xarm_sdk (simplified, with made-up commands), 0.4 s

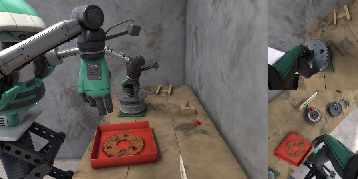R 449 -311 1059, 0 65 -76, -1 -76 -65, 39, tips 16 19 124, 24 74 125, 6 73 125, -10 40 66, -22 39 60. L 553 70 910, 1 1 -100, 24 -97 0, 4, tips 18 -33 106, 19 -60 108, 6 -44 74, -10 -40 66, -21 -39 59. Base. Camera 496 -802 1249, 6 95 -32, 99 -9 -7
right.set_servo_cartesian([449.2, -310.7, 1059.1, -139.7, 0.4, -0.5])
right.set_gripper_position(346)
right.move_thumb(15.6, 19.5, 124.0)
right.move_index(24.0, 73.6, 125.2)
right.move_middle(6.2, 73.5, 125.1)
right.move_ring(-10.1, 40.4, 65.8)
right.move_little(-21.5, 39.0, 59.6)
left.set_servo_cartesian([553.0, 70.0, 909.5, -179.8, -0.5, 13.6])
left.set_gripper_position(32)
left.move_thumb(17.8, -33.2, 106.2)
left.move_index(18.7, -59.9, 107.7)
left.move_middle(6.4, -43.8, 74.2)
left.move_ring(-9.6, -40.5, 65.6)
left.move_little(-21.5, -39.2, 59.2)
base.move(0.0, 0.0, 0.0)

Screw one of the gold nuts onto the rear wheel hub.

right.set_servo_cartesian([449.2, -310.6, 1058.9, -139.8, 0.3, -0.5])
right.set_gripper_position(345)
right.move_thumb(15.5, 19.2, 124.1)
right.move_index(24.0, 73.5, 125.2)
right.move_middle(6.3, 73.4, 125.1)
right.move_ring(-10.1, 40.2, 65.2)
right.move_little(-20.6, 39.2, 59.4)
left.set_servo_cartesian([552.8, 70.1, 909.2, -180.2, -0.3, 9.9])
left.set_gripper_position(3)
left.move_thumb(18.0, -35.8, 105.2)
left.move_index(19.4, -54.5, 106.1)
left.move_middle(6.5, -43.8, 73.2)
left.move_ring(-9.6, -40.4, 65.7)
left.move_little(-21.3, -39.3, 59.2)
